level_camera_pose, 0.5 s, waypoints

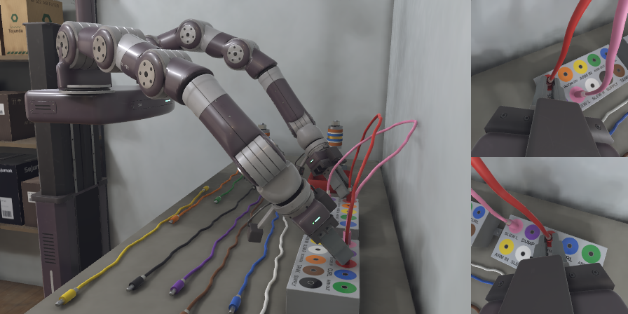R 183 306 686, 64 75 16, 24 0 -97, 13. L 289 306 1062, 45 70 -55, -78 1 -62, 13. Base. Camera 1257, 0 20 98, 100 0 0
R546577421564575516524500403013 L572577516545570445422501438013 B500500500

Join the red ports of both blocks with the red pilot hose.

R546580422562577516524501403000 L573573514545570445422501438028
